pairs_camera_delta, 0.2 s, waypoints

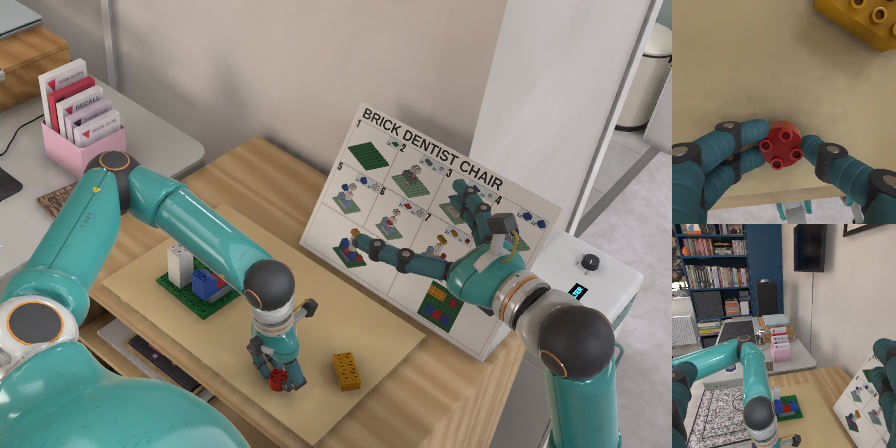R 92 -5 977, -62 -52 59, 79 -38 49, 126, tips 0 -75 146, 12 74 147, -12 74 147. L -91 246 1377, 1 68 73, 66 55 -52, 23, tips 0 20 144, 12 -19 146, -12 -20 146. Base. Camera 1140, 9 -74 -67

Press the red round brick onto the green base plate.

R: position x=+0 y=+0 z=+0 thumb thumb_x=+0 thumb_y=+0 thumb_z=+0 | L: position x=+2 y=-40 z=-27 rotation rx=-0.6 ry=-0.3 rz=-0.1 grip=-15 thumb thumb_x=+0 thumb_y=-18 thumb_z=-7 index index_x=+0 index_y=+14 index_z=-5 middle middle_x=+0 middle_y=+16 middle_z=-5 | base forward=-1 left=+0 turn_left=+0.0
